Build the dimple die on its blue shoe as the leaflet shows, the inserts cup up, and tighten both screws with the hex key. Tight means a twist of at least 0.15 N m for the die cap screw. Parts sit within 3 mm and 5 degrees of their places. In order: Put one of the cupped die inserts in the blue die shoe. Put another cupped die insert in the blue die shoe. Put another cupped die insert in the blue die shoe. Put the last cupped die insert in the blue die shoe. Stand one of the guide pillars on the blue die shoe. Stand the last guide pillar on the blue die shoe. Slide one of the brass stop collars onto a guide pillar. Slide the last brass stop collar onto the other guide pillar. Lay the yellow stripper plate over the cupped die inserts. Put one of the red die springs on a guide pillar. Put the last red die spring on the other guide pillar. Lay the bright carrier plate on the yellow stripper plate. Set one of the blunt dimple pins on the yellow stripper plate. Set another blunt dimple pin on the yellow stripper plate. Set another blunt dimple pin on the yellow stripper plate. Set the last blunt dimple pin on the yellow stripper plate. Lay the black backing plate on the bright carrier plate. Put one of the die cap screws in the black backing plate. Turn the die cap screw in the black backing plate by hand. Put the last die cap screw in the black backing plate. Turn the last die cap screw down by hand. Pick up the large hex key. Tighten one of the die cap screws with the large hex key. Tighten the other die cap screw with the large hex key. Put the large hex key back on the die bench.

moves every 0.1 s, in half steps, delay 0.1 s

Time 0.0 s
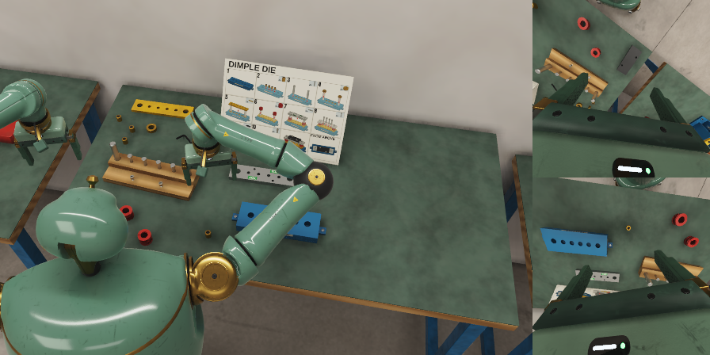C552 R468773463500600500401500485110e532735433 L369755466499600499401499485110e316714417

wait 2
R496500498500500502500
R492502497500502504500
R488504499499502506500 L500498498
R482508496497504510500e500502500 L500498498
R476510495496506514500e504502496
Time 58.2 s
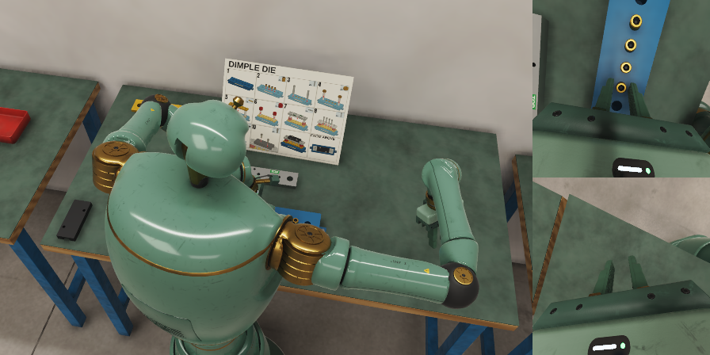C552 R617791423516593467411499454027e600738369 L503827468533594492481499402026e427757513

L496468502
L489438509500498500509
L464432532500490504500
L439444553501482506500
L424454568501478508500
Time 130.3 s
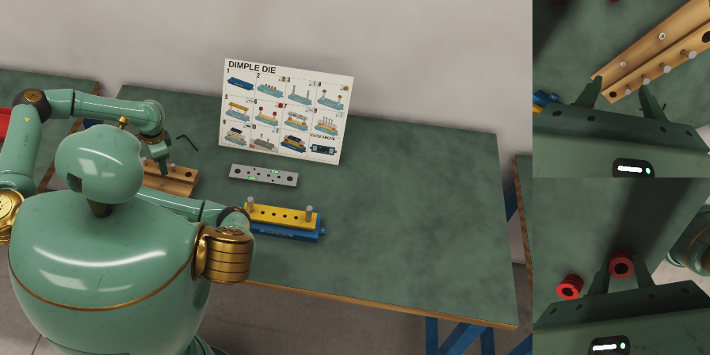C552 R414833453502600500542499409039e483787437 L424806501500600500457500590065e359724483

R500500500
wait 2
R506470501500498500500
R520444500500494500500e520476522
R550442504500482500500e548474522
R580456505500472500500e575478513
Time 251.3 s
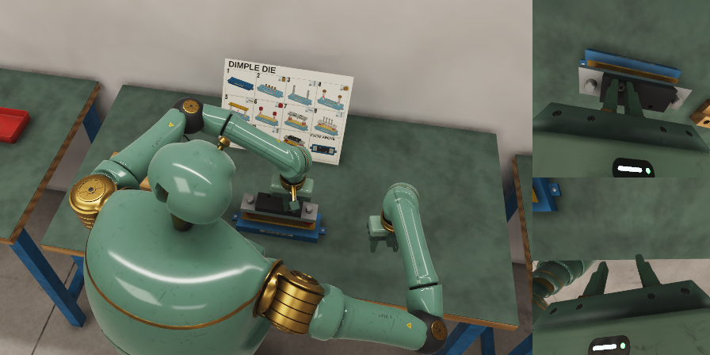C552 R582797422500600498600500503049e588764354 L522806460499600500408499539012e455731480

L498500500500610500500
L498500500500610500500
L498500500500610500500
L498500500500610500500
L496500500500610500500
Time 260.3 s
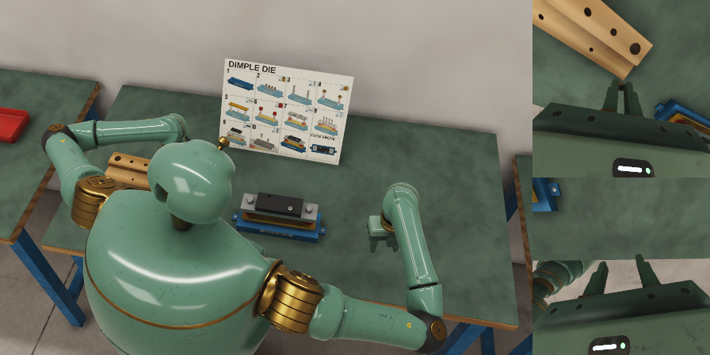C552 R582797422501600498600499503049e588763354 L448810491500600500597500524011e376752482

L607472466500440500500
L607472466498442500500
L607472466498442500500
L607472466500440498500
L605472466500440498500
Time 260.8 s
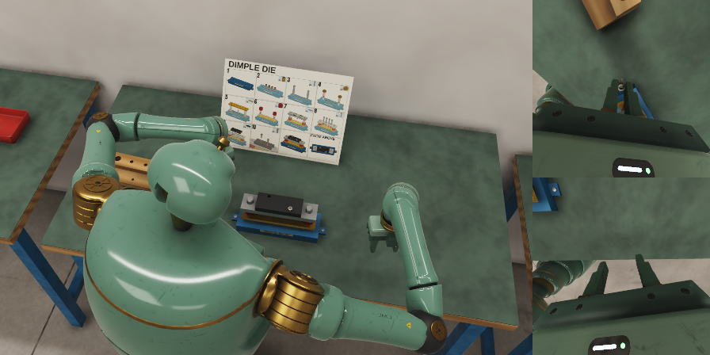C552 R582797422501600498600499503049e588763354 L474803483499600500575501566011e404749491

L605472464500442500500
L605470466500442500500
L602472468500444498500
L590478470500450498500
L561498479500466498500
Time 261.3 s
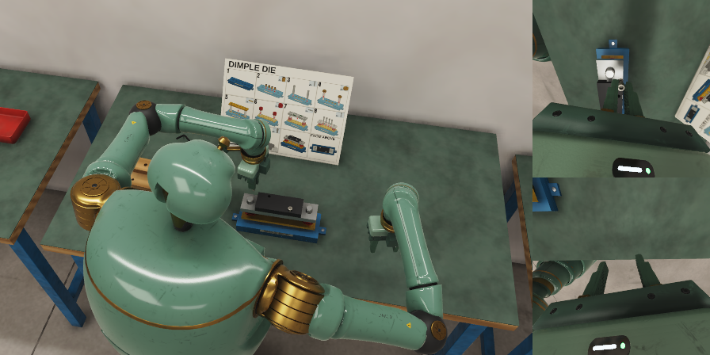C552 R582797422501600498600500503049e588763354 L503796473499600500528501596011e432740490

L531516490500482498500
L510518497500492498500
hold
hold
hold
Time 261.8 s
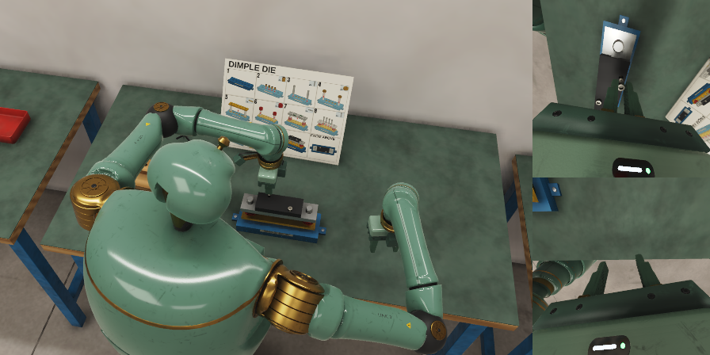C552 R582797422500600498600500503049e588764354 L507799472499600500519500598011e436741489

hold
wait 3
L498498500500454500500
L498498500500408500500e502480502
L500498500500388500500
L500500498500386500500
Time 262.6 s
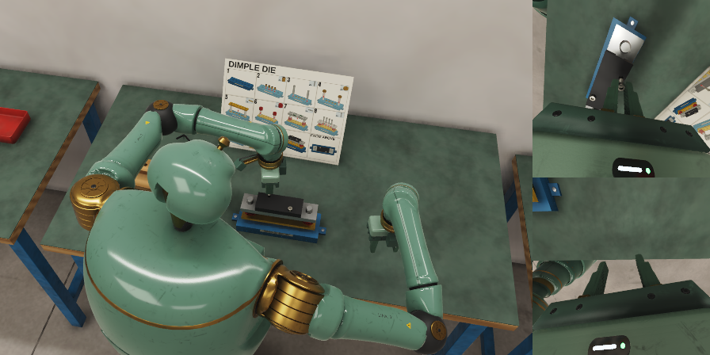C552 R582797422500600498600500503049e588764354 L507799472499600500477500597011e437738489

L500498498500386500500
L500498498500388498500
L500498500500388498500
L498498500500388500500e506476499
L500498498500386500500
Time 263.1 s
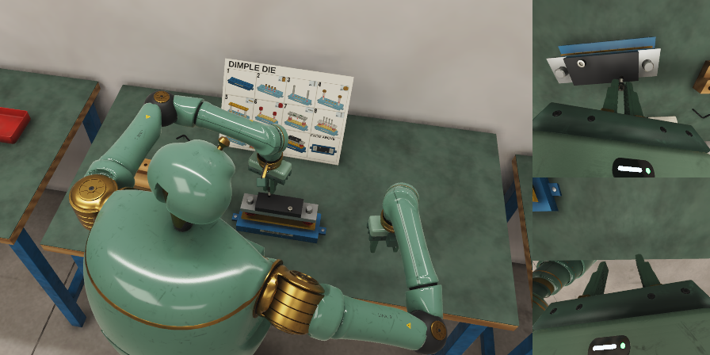C552 R582797422500600498600500503049e588764354 L507799472499600500404499530011e438729489

L500498498500394500500
L500498500500434500500
L498498500500474500500
hold
hold
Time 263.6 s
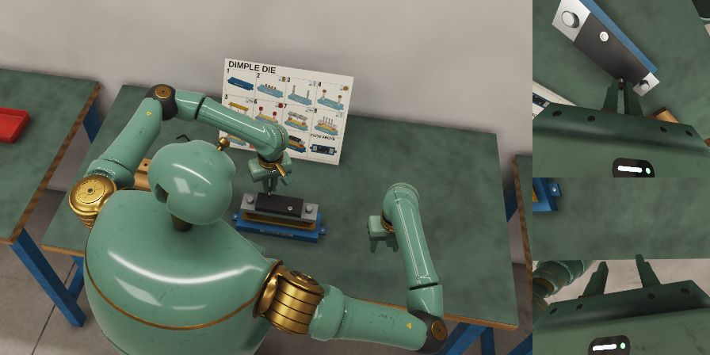C552 R582797422500600498600500503049e588764354 L507799472499600500405499469011e439725488

L500500500
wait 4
L498506500
L496512500498500498500
L498514500
L498512500
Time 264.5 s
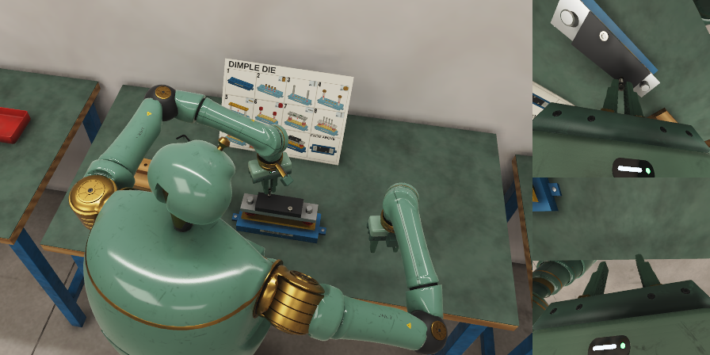C552 R582797422500600498600500503049e588764354 L507800472500600499405500469011e438727489

L500512500
L500510498
L498506498
L498502500
hold
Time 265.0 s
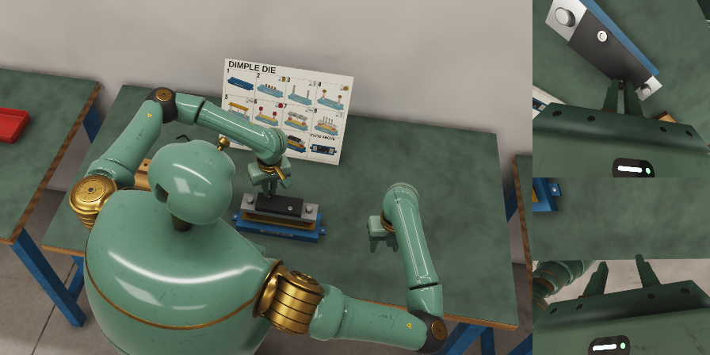C552 R582797422500600498600500503049e588764354 L507803472500600499405500469011e438728489

hold
L500504498
L500510500
L500512500
L500510500
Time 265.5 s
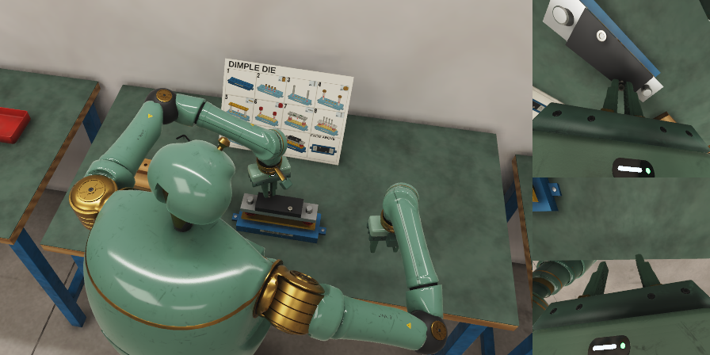C552 R582797422500600498600500503049e588764354 L507805472500600499405500469011e439729489

L498506500
L498504500
hold
hold
L498504500500544500500
L498504500500588500500
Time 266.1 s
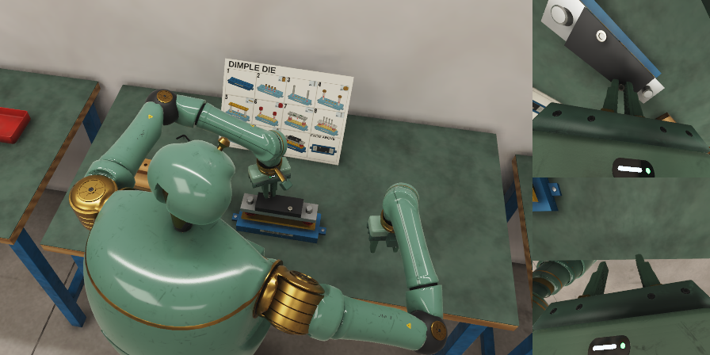C552 R582797422500600498600500503049e588764354 L507805472500600499401500489011e438730489

L498504500500608500500
L498504500500610500500
L498504500500610498500
L498504500500610498500
L498504500500610500500
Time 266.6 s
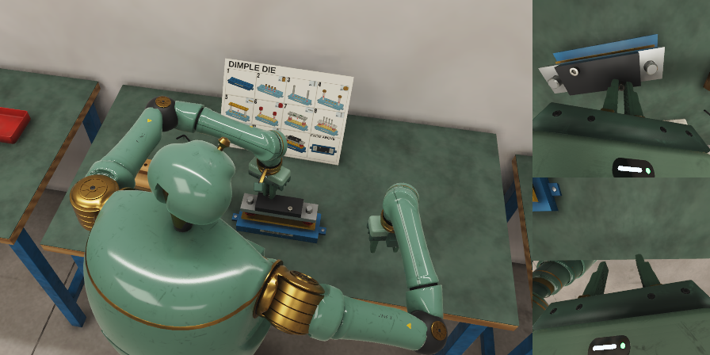C552 R582797422500600498600500503049e588764354 L507805472500600499437501577011e437737489

L498504500500610500500
L498504500500610500500
L498504500500610498500e494536495
L498504500500610498500
L498504500500610500500
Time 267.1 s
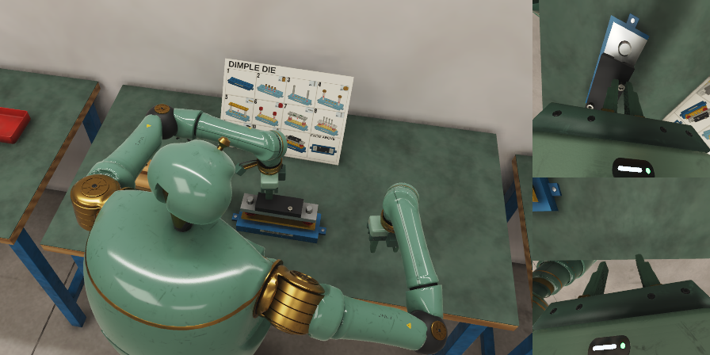C552 R582797422500600498600500503049e588763354 L507805472500600499521501598011e436745488

L498504500500610500500
L498504500500610500500
L498504500500610498500
L498504500500610498500e497534494
L496504500500610500500
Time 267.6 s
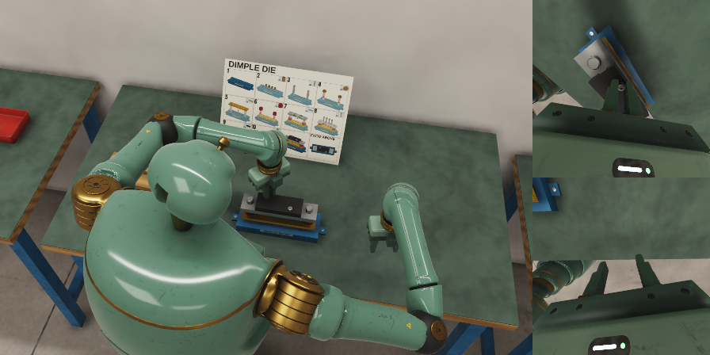C552 R582797422500600498600500503049e588764354 L507805472500600499596500526011e435751487

L496504500500610500500
L496504500500610500500
L496504500500610500500
L496504500500610498500e499532488
L496504500500610498500
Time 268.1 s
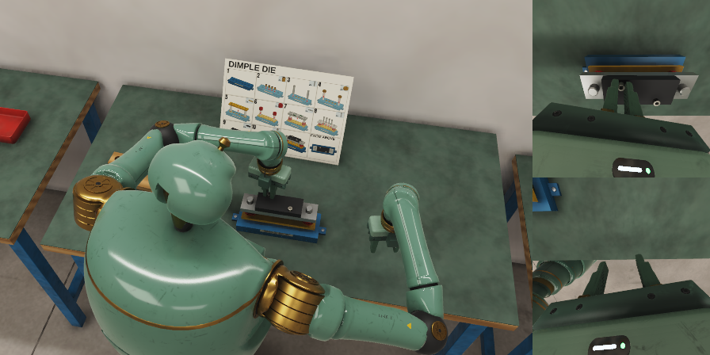C552 R582797422500600498600500503049e588764354 L507805472500600499581499441011e436757485

L496504500500610500500
L496504500500610500500
L496504500500610500500e502530486
L496504500500610500500
L496504500500610500500
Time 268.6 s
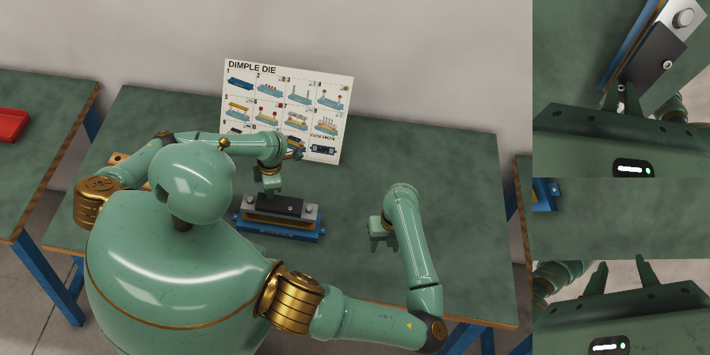C552 R582797422500600498600500503049e588764354 L507805472500600499485499401011e436764482

L496504500500602500500
L496504502500566500500
L496504502498526500510
L496504502500506502508
hold
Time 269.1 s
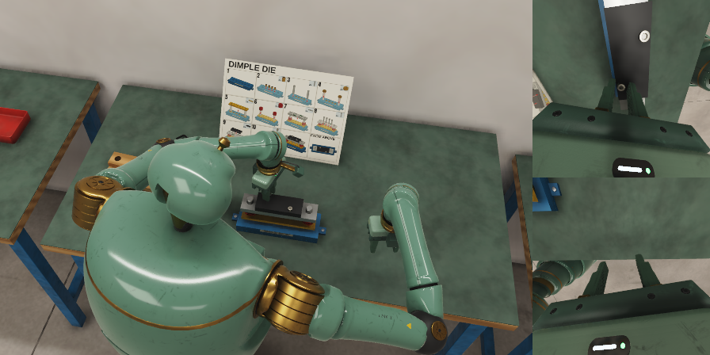C552 R582797422500600498600500503049e588764354 L507806472500600499448499414019e436767480

L500498498500500500500
L498498498500496500500e500506496
L498500500500484500500
L500500500500466500500
L500500500500436500500
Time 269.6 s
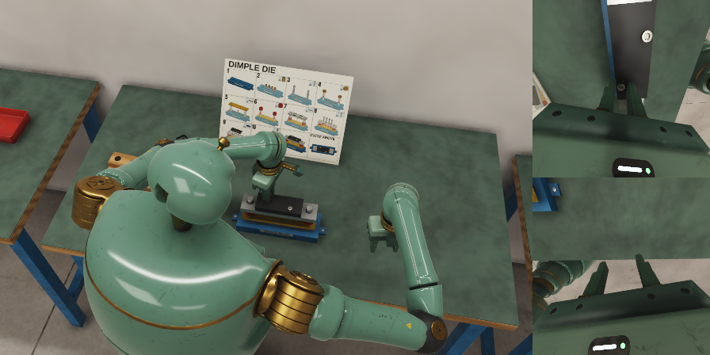C552 R582797422501600498600500503049e588764354 L507806472500600499465499406019e436767480

L500500500500408500500
L498498500500396500500
L500498500500394500500
L500498498500394502500e499480510
L500500498500392502500
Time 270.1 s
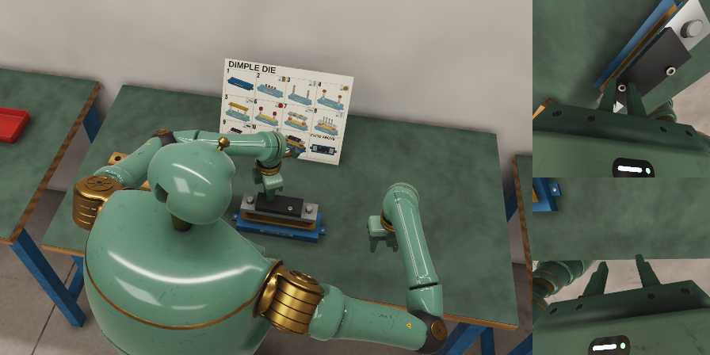C552 R582797422500600498600500503049e588764354 L507806472500600499555499417019e436761483

L500498500500392502500
L498498500500392500500
L498498500500394500500
L500498498500394500500e499480506
L500498500500394502500
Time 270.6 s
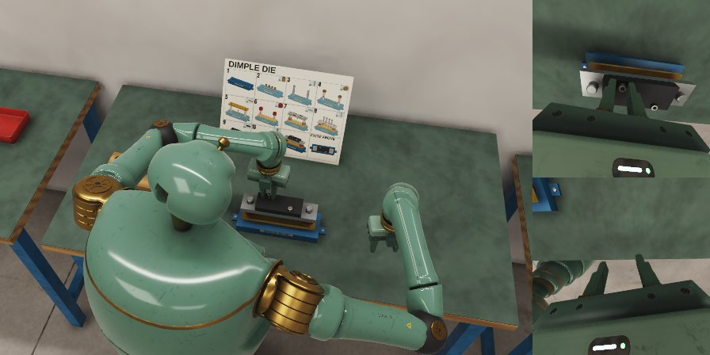C552 R582797422501600498600500503049e588764354 L507806472500600499600500490019e435754486

L500500500500392502500
L500500500500392502500
L498498498500394500500
L498498498500394500500
L500498500500394500500e502482504
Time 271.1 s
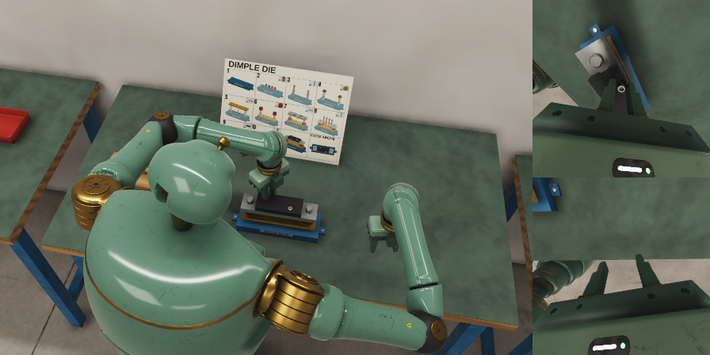C552 R582797422500600498600500503049e588764354 L507806472500600499563501577019e435747488

L500498500500394502500
L500498500500392502500
L500500498500392500500
L500498498500394500500
L500498500498394500500
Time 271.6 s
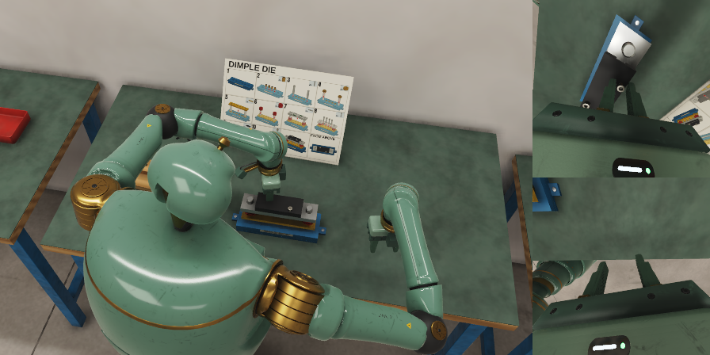C552 R582797422500600498600500503049e588764354 L507806472500600499471500596019e437741489

L500498500498394500500
L498498500500392500500
L498498498500392500500
L500500498500394500500e504480500
L500500498498402502500
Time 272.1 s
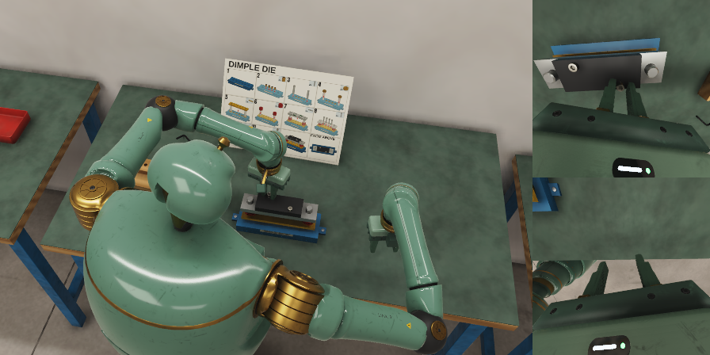C552 R582797422500600498600500503049e588764354 L507806472500600499404500529019e438734489

L500498500498438502500
L500498500500476500500
hold
hold
hold
L498498500500500500490
